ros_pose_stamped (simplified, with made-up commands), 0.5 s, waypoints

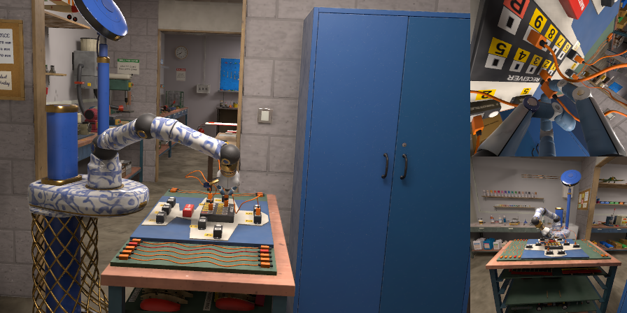R 594 59 131, -27 64 -72, -26 67 69, 21, tips 0 28 100, 14 2 147, -14 2 147. Base. Camera 1235 -1592 555, -34 93 -15, 93 35 4
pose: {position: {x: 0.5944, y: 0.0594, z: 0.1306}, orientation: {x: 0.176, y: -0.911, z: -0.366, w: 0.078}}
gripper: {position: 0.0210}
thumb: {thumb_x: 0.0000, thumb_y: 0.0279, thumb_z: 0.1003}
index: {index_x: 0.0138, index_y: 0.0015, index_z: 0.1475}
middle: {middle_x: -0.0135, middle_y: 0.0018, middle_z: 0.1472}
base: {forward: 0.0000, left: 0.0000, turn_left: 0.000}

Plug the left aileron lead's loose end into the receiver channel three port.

pose: {position: {x: 0.5946, y: 0.0594, z: 0.1032}, orientation: {x: 0.173, y: -0.912, z: -0.364, w: 0.082}}
gripper: {position: 0.0061}
thumb: {thumb_x: 0.0000, thumb_y: 0.0280, thumb_z: 0.1002}
index: {index_x: -0.0010, index_y: -0.0007, index_z: 0.1411}
middle: {middle_x: 0.0012, middle_y: -0.0007, middle_z: 0.1406}
base: {forward: 0.0000, left: -0.0001, turn_left: 0.000}
